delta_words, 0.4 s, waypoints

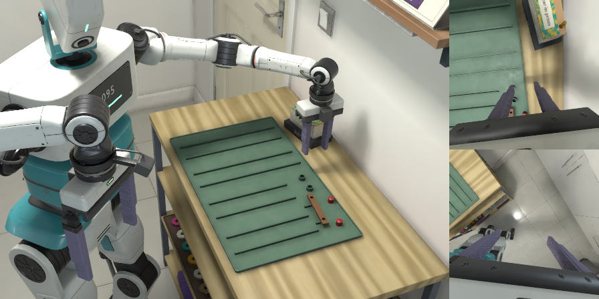R -197 744 693, 0 100 0, -41 0 -91, 128. L 273 1054 1374, 0 100 0, 92 0 38, 54. Base. Camera 1149, 0 61 79, 100 0 0

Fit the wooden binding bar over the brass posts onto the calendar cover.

R right 0 L left 6 down 39 near 155 cw 7 close 26 B500500500
